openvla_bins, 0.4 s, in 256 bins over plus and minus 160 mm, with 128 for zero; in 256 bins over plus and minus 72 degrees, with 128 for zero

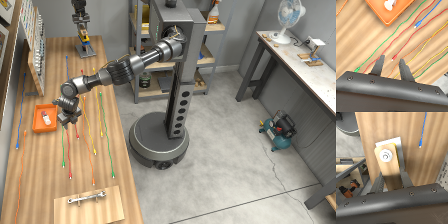R -626 -597 1852, -12 67 73, -87 28 -40, 39. L -521 67 1340, -28 54 79, 64 -51 57, 40. Base. Camera 2050, 12 -68 -73

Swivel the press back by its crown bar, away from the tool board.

127 129 129 128 128 128 126 128 128 128 128 128 128 93 128 128 128
